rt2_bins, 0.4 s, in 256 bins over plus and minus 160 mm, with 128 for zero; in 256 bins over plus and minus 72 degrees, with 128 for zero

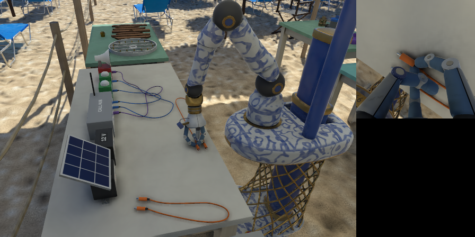R 347 -15 6, 0 30 -95, 1 -95 -30, 15, tips 0 28 102, 9 2 138, -8 2 138. Base. Camera 637 849 735, -20 -82 -54, -97 23 1

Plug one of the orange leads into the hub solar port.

0 128 128 128 128 128 128 238 128 128 128 125 127 126 131 127 127 128 128 128
